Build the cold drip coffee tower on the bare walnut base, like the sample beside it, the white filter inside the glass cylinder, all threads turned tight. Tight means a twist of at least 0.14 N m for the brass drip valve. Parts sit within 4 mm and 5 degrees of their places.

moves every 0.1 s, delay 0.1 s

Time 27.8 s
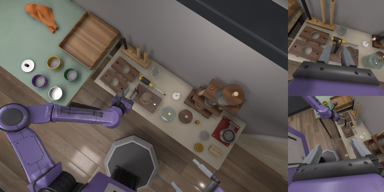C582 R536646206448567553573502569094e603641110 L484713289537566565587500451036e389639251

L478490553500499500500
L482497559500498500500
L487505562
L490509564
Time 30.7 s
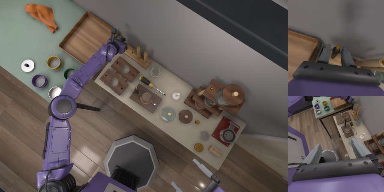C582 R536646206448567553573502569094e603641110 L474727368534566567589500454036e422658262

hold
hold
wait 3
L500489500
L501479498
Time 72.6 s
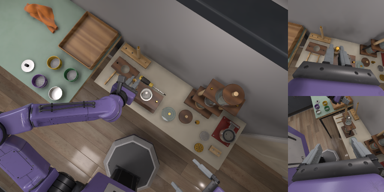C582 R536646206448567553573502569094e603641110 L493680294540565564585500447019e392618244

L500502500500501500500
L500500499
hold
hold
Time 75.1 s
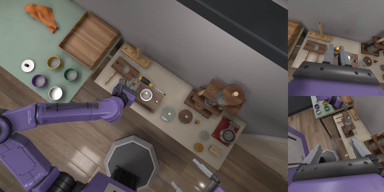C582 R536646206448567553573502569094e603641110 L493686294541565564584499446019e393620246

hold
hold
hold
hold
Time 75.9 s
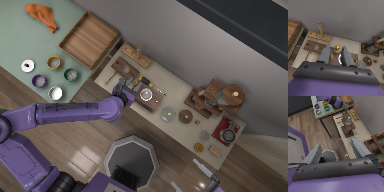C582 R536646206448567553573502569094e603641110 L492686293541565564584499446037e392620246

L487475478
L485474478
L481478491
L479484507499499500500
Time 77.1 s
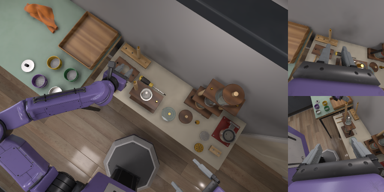C582 R536646206448567553573502569094e603641110 L484687314538566564586499449037e390624246

L511538550
L510539549501499500500
L512540546
L513540543500499500500
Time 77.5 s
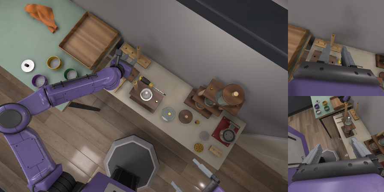C582 R535646206448567553573502569094e603641110 L487701331537566565587500450037e402630254

L512534536
L509526528
L505514516
L503506507
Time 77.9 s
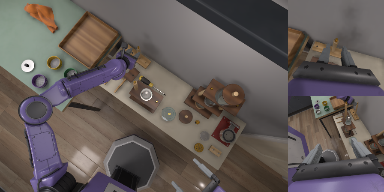C582 R536646206448567553573502569094e603641110 L491711342537566565587500451037e413636259

hold
hold
hold
L503506505
L507512511
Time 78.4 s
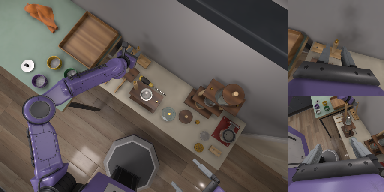C582 R536646206448567553573502569094e603641110 L491711343537566565587500451037e413637259

L510517517
L511518519
L510517517
L508514514501499500500
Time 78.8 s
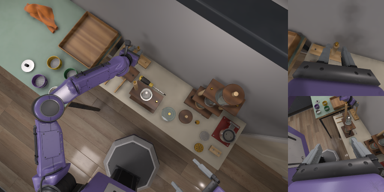C582 R536646206448567553573502569094e603641110 L494717348537566565587500451037e422642261

L505509509
hold
hold
hold
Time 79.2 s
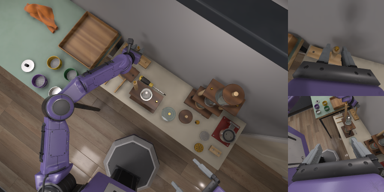C582 R536646206448567553573502569094e603641110 L496720351537565566587500452037e425645262

L500499500500500500464
hold
hold
hold
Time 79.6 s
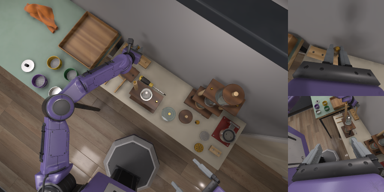C582 R536646206448567553573502569094e603641110 L496720351537566566587500452019e425645261

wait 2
L499490500
L500479499
L503468492500502500500
L509463484500504500500
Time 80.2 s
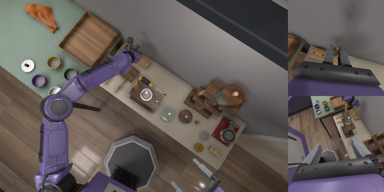C582 R536646206448567553573502569094e603641110 L496715351537565566587500451019e423641261

L516460472500506500500
L521459464500507500500
L525458459500508500500
L527458458499508500500
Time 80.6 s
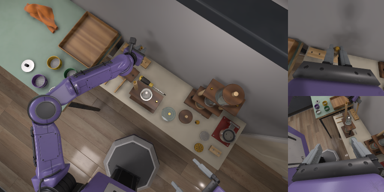C582 R536646206448567553573502569094e603641110 L503700340542565563583500444019e418631258

L528460456499508500500
L528463454500508500500
L526468449500509500500e497475489
L524473445500509500500
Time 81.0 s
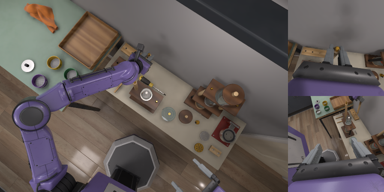C582 R536646206448567553573502569094e603641110 L512687324548565559577500437019e416622255

L521480441499508500500
L518485439500507500500
L514488438500506500500
L511489437500506500500
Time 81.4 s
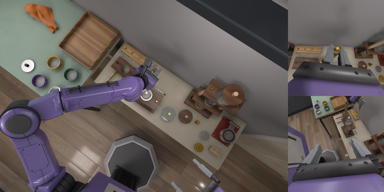C582 R536646206448567553573502569094e603641110 L519681303553565554571500430019e414615251

L508488437499506500500
L506487440499505500500
L503490449499504500500
L502495460500503500500
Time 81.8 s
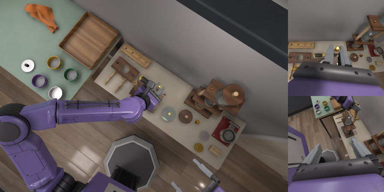C582 R536646206448567553573502569094e603641110 L521676282556565551567500426019e412610247

L501507475500502500500
L501516488
L500516497
hold
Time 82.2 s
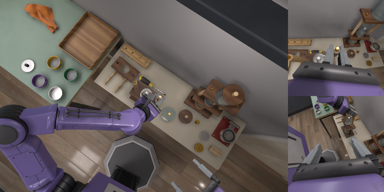C582 R536646206448567553573502569094e603641110 L521680275557565550566500425019e412611248

L500502500
hold
hold
L500500500
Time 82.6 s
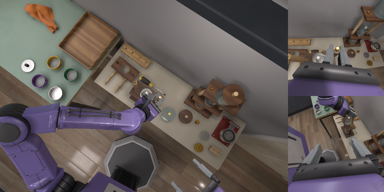C582 R536646206448567553573502569094e603641110 L521680275557565550566500425019e413611248

L500502500
L500504500
L500506500
L500506500
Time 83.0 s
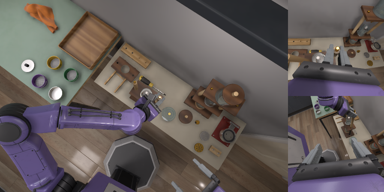C582 R536646206448567553573502569094e603641110 L521681275557565550566500425019e413611248

L499506500
L499506500
L499506500
L500506500
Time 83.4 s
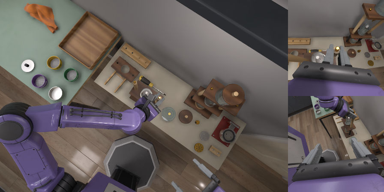C582 R536646206448567553573502569094e603641110 L521684275557565550566500425019e413612249

L500506500
L500506499
L500506499
L500505500
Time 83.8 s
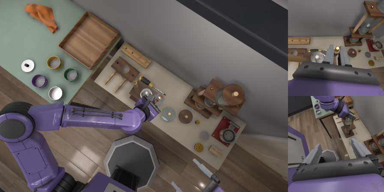C582 R536646206448567553573502569094e603641110 L521686275557565550566500425019e414613250

L500503500
L500503500499500500500
hold
hold
L500500501500500500500
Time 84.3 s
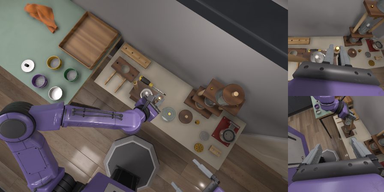C582 R536646206448567553573502569094e603641110 L521686275557565550566500424019e414614250

hold
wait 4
L500500500500500500518
hold
hold
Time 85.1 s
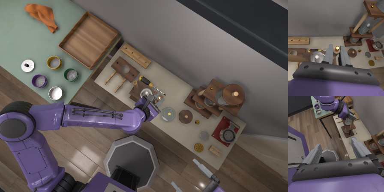C582 R536646206448567553573502569094e603641110 L521686275557565550566500424037e414614250

hold
hold
hold
hold
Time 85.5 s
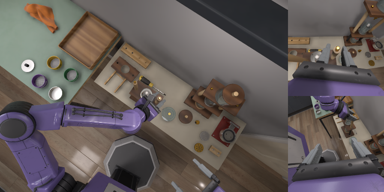C582 R536646206448567553573502569094e603641110 L521686275557565550566500424037e414614250

L492491494499500500540
L485482487499500500540
L479475482500500500521
L476477483
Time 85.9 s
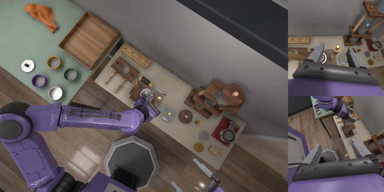C582 R536646206448567553573502569094e603641110 L518682273557566549566499425077e408611247

L471492492499498501500
L465510502497496503500
L457527513496495504500
L452535520496494504500
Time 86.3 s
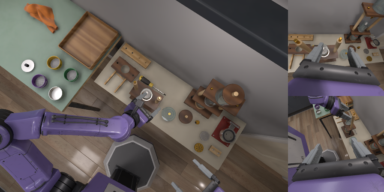C582 R536646206448567553573502569094e603641110 L507681270555567550568499426078e398613244

L449540525496494504500
L450540528496495504500
L454540533497497503500
L457539537498498502500
